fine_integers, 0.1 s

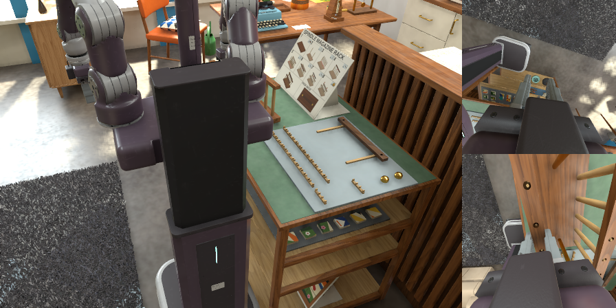R 498 -289 192, 0 0 -100, 13 -99 0, 25. L 308 275 299, 0 0 -100, 99 12 0, 34. Base. Camera -883 188 908, 74 -26 -62, -34 -94 -1
49755,-28920,19202,-31341,-2069,-42,2502,30763,27464,29853,20865,23440,32,3373,0,0,0

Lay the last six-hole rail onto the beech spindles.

49800,-28839,18545,-31347,-2092,-59,0,30784,27495,29840,20867,23443,29,3373,0,-1,0
